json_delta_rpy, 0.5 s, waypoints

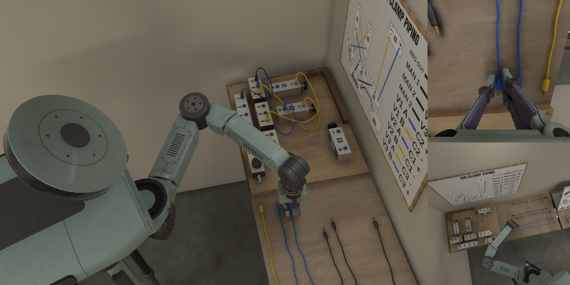R 644 -78 20, 2 5 -100, -91 42 0, 11. Base. Camera 244 -646 1326, 19 58 -80, 88 -45 -12

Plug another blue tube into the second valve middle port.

{"arm": {"position": {"x": 1.6, "y": 3.7, "z": 21.9}, "rotation": {"roll": -0.4, "pitch": 0.3, "yaw": 0.5}, "grip": 0.00}, "base": {"forward": -0.1, "left": 0.0, "turn_left": 0.0}}
